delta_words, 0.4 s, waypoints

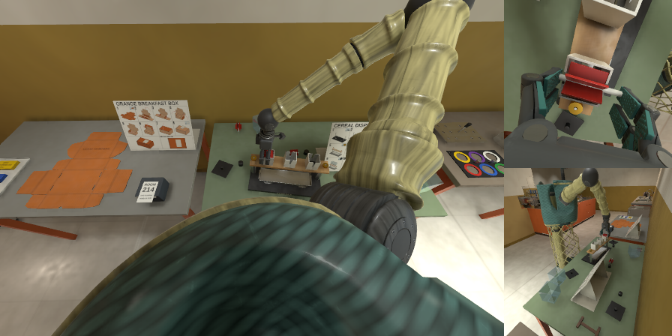R 67 687 521, 1 100 1, -13 1 -99, 85. Base. Head -34 57. Camera 1641, 0 84 54, 100 0 0

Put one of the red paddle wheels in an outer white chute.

R right 1 down 10 tipaway 0 close 4 B500500500 E501500
